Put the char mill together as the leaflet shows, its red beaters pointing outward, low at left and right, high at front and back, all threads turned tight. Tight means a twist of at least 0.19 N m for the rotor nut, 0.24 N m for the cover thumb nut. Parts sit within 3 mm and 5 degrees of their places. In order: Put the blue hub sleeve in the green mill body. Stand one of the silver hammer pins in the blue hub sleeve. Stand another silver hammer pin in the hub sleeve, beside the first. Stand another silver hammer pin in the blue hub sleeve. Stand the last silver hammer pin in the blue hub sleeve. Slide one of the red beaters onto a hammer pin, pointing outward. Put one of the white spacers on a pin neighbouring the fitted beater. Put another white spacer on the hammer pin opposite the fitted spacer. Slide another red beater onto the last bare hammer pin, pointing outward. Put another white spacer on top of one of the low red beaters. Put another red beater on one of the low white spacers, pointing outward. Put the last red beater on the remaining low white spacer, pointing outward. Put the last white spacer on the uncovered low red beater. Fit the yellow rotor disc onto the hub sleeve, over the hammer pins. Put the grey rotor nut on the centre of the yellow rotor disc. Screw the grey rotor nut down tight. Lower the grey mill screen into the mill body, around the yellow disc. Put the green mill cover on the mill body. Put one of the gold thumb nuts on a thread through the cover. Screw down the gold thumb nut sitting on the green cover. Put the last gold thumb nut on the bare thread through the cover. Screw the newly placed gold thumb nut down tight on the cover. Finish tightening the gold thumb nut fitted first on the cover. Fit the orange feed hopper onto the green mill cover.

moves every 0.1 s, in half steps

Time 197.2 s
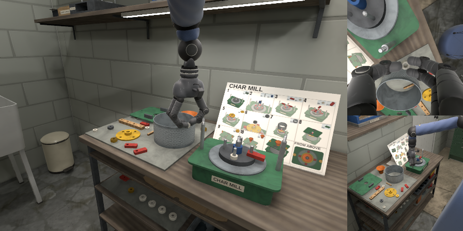C520 R514567411500600501405500468009t500482658i515514660m485514660e499450308

R546420487500526500500e484430501
R553440484499530502500
R562466479499534502500
R569486478500538500500
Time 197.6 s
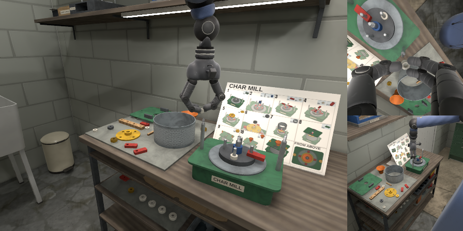C520 R526554408499600501400499490009t500482658i515514660m485514660e497440306

R574508477500542500500
R577526476499544502500
R576540478499544502500e509540518
R572548478500542500500e509542518
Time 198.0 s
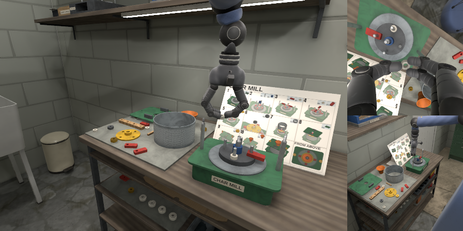C520 R543559403497600501403497523009t500482658i515514660m485513660e498446307

R561546481500536500500e507540517
R551540483500530500500
R539532488501524498500
R530524490501518498500
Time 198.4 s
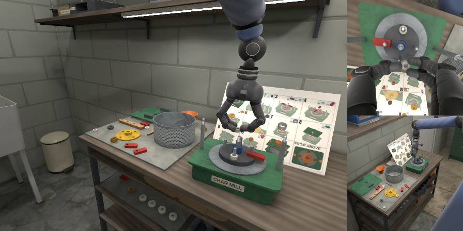C520 R556569399496600501411496545009t500482658i515514660m485513660e500454310

R517514493501512498500
R508508497
hold
hold
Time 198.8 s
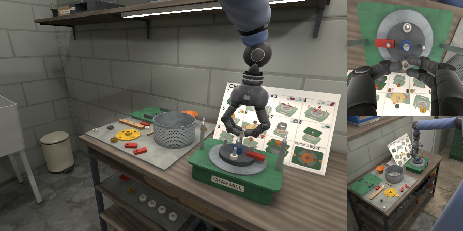C520 R559572399496600502413496550009t500482658i515514660m485513660e500456311

hold
hold
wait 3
R498500499502502501500
R498504499504502502500
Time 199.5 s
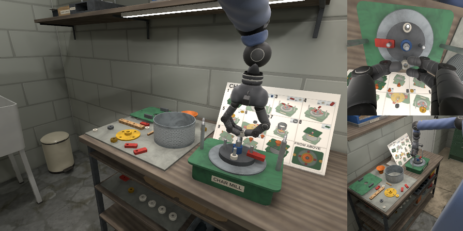C520 R559572399496600503414496550009t500482658i515514660m485513660e500456310

R498508499
R497512501
R497522501
R496530500
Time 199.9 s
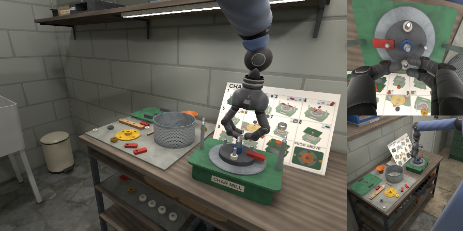C520 R559575399496600504414495551009t500482658i515514660m485513660e501459310

R496532500
R496528500
R496520500
R497508501
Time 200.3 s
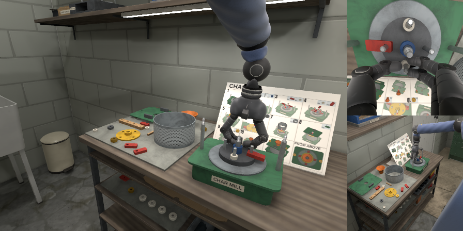C520 R559582399496600503414495551009t500482658i515514660m485513660e501462311

R497500501
R497500501501500498500
hold
hold
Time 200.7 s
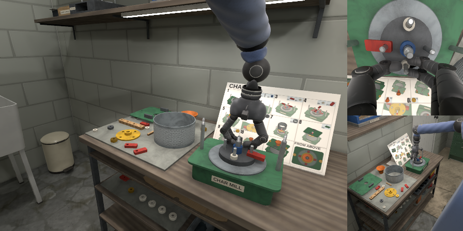C520 R559582399496600504414495550009t500482658i515514660m485513660e501463310

Rt500502500i500497499m500497499
Rt500499500i500499500m500499500
Rt500498500i500502500m500502500
Rt500497500i500503500m500503500
R498498499t500496500i500505500m500505500
Rt500492501i500510500m500511500
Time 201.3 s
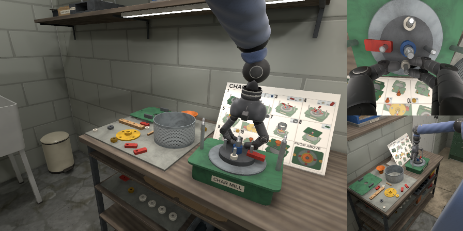C520 R559583399496600504414495550017t500478659i515517660m485517660e501463310

R496494500t500493500i500511500m500511500
Rt500496500i500507500m500508500
Rm500503500
hold
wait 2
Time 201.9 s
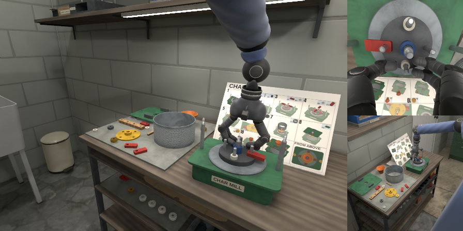C520 R559583399496600504414495550031t500472659i515526660m485526660e501463310

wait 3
R496492498
R496484500
R496476500
R492468503500502500500e498486508
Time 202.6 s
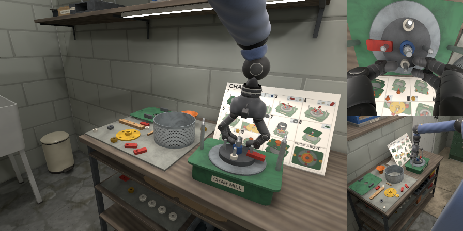C520 R559580399497600504414495550031t500472659i515526660m485526660e501461309

R484460505498504499500
R472452511496506498500
R462444513496510498500
R452438516496514498500
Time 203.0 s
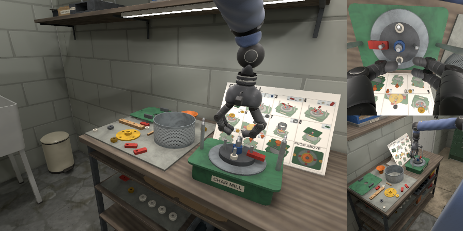C520 R554571400498600503416497555031t500472659i515526660m485526660e500456308

R440434522495516497500e491456509
R428440527495520497500e488446514
R416448530498524499500e491458509
R409462531499526502500e490460511
